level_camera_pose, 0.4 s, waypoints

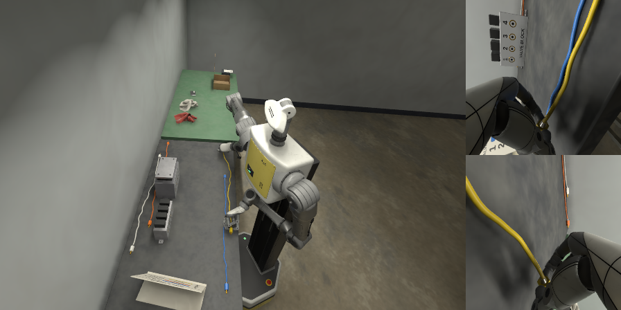R 46 1220 1461, -9 70 71, -99 2 -14, 3, tips 18 38 122, 19 66 122, 7 48 68, -11 46 61. L 119 1221 740, 2 70 -72, 100 -1 2, 2, tips 18 -39 121, 18 -67 122, 7 -48 68, -11 -45 61. Base. Camera 2108, 7 65 75, 99 -10 0
R511805615491570571401502486003t500500500i500500500m500500500r500500500 L530805435502570428600499502002t500500500i500500500m500500500r500500500 B500500500

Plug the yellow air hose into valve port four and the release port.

R499798603471569566411506455000t502525488i504476488m500500499r500501499 L515798438480569431594494467000t503475488i505523487m500500499r500498499
